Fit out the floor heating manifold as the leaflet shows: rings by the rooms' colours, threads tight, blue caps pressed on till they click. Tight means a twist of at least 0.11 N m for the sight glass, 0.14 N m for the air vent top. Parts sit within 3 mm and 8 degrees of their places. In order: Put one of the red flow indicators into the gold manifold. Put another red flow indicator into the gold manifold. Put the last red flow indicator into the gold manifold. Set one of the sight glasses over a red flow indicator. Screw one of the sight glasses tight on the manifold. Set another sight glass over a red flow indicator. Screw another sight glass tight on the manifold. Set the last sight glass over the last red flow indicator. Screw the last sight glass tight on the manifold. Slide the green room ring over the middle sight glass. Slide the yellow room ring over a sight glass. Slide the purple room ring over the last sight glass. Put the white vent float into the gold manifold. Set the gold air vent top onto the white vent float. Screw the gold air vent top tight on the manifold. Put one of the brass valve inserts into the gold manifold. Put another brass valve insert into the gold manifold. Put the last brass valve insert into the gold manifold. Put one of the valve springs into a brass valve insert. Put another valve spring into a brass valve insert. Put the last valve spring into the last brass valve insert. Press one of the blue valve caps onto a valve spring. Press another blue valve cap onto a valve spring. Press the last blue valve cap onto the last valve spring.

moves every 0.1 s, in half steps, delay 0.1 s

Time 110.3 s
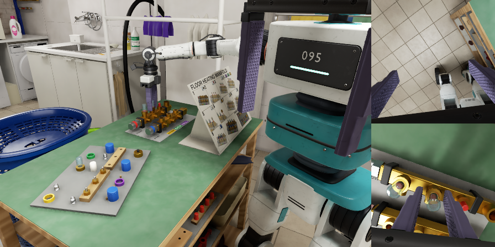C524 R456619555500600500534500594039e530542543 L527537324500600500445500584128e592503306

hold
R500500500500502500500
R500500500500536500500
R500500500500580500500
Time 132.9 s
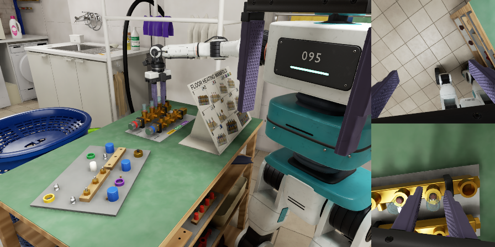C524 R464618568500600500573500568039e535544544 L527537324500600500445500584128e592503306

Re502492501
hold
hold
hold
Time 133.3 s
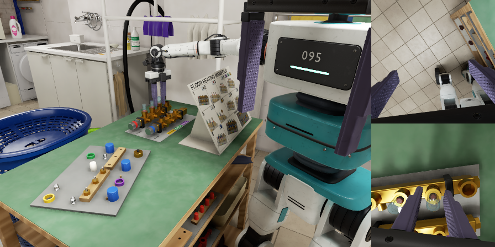C524 R464618568500600500573500568039e535542544 L527537324500600500445500584128e592503306

R500500500500500500462
hold
hold
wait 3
R500500500500516500500
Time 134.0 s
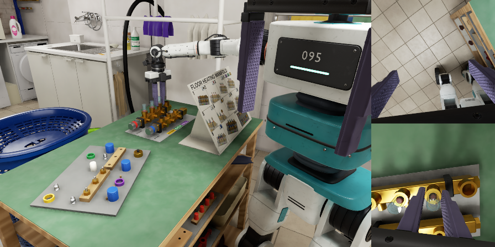C524 R464618568500600500573500568029e535542544 L527537324500600500445500584128e592503306

R500500500500556500500
R500500500500588500500
R500500500500600500500e500502500
R500500500500602500500
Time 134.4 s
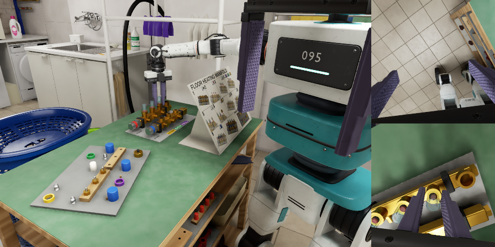C524 R464618568500600500593500536029e535541544 L527537324500600500445500584128e592503306

R500500500500602500500e500504500
R500500500500602500500
R500500500500602500500
R500500500500602500500e500506500
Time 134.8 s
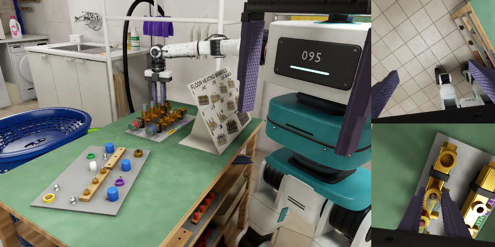C524 R464618568500600500591500460029e535542544 L527537324500600500445500584128e592503306

R500500500500602500500
R500500500500602500500
R500500500501602498500e496502499
R500500500501602498500
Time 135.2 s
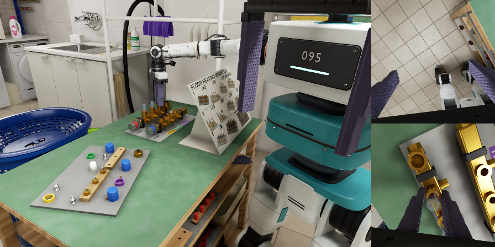C524 R464618568500600500536500407029e535542544 L527537324500600500445500584128e592503306

R500500500500604500500
R500500500500604500500e503506499
R500500500500602500500
R500500500500602500500
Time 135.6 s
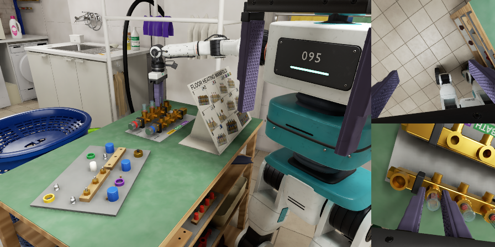C524 R464618568500600500459500409029e535543544 L527537324500600500445500584128e592503306

R500500500500602500500e500504500
R500500500500602500500
R500500500500602500500
R500500500501602498500e501502498
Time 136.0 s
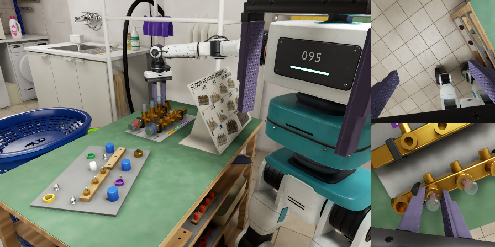C524 R464618568500600500407500464029e535543544 L527537324500600500445500584128e592503306

R500500500501602498500
R500500500500602500500
R500500500500602500500e500502500
R500500500501602498500
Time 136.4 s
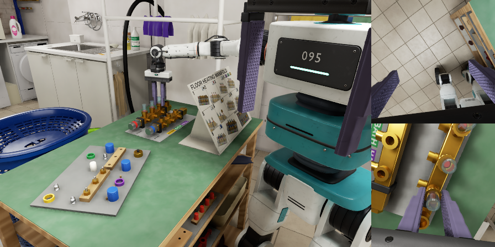C524 R464618568500600500408500540029e535543544 L527537324500600500445500584128e592503306

R500500500500602500500e500502500
R500500500500602500500
R500500500500604500500e498506499
R500500500500586500500
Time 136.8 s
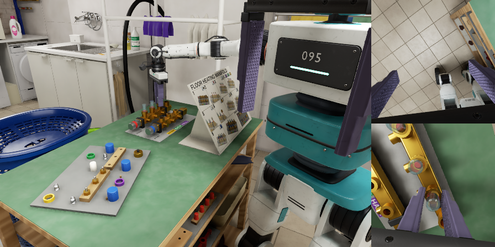C524 R464618568500600500463500593029e535543544 L527537324500600500445500584128e592503306

R500500500500546500500
hold
hold
R500500500500500500514
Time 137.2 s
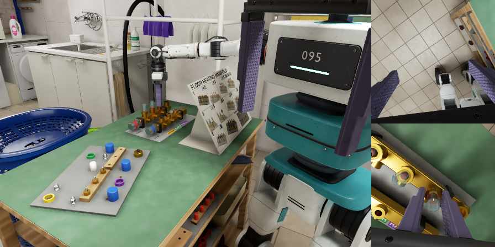C524 R464618568500600500503500600029e535544544 L527537324500600500445500584128e592503306

R500500500500500500509
hold
hold
hold
hold
